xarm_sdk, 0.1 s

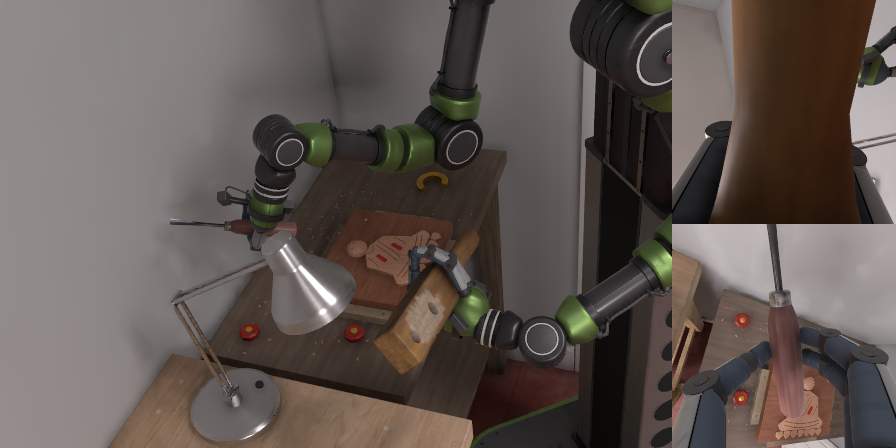R 567 -217 310, 25 -59 -77, -32 -80 51, 22, tips 0 -18 144, 12 21 146, -12 21 146. L 348 72 380, 38 -60 70, 70 -31 -64, 0, tips 0 3 142, 12 0 142, -12 -12 145. Base. Camera 634 1032 1275, -14 -77 -63, -94 30 -16
right.set_servo_cartesian([567.2, -217.1, 310.5, 146.7, -22.9, -7.6])
right.set_gripper_position(146)
right.move_thumb(0.0, -17.8, 144.0)
right.move_index(11.5, 20.8, 146.0)
right.move_middle(-11.5, 21.2, 146.1)
left.set_servo_cartesian([347.8, 72.3, 379.9, -42.3, 17.7, -129.0])
left.set_gripper_position(0)
left.move_thumb(0.0, 2.9, 142.3)
left.move_index(11.5, -0.3, 142.2)
left.move_middle(-11.5, -12.0, 144.7)
base.move(0.0, 0.0, 0.0)

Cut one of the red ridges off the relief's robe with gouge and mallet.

right.set_servo_cartesian([570.7, -205.4, 319.5, 148.5, -24.4, -9.0])
right.set_gripper_position(46)
right.move_thumb(0.0, 4.2, 135.0)
right.move_index(11.5, -0.4, 137.6)
right.move_middle(-11.5, -0.3, 138.1)
left.set_servo_cartesian([347.8, 71.1, 381.3, -42.8, 18.6, -129.2])
left.move_thumb(0.0, -15.8, 131.5)
left.move_index(11.5, 20.5, 128.4)
left.move_middle(-11.5, -12.3, 144.6)
